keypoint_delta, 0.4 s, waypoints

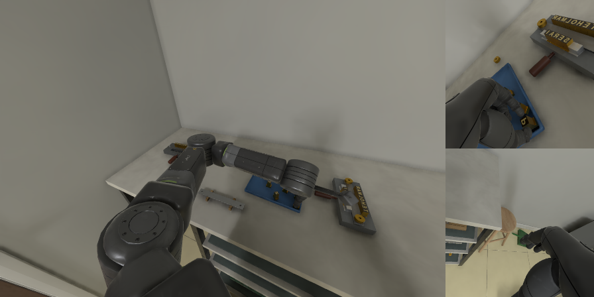R 457 262 -246, 0 100 0, 82 0 57, 96, tips 15 -12 123, 21 106 124, 4 106 125, -13 107 122, -28 104 102. L 230 460 321, 0 100 -1, -56 -1 -83, 9, tips 15 -30 125, 16 -64 125, 6 -43 74, -10 -40 66, -22 -39 60. Base. Head 56 32. Camera 502, -4 57 82, 100 7 0

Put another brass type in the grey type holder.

L500508500499499497504499505t500500500i499500500m500500500r500500500l500500500 B500500500
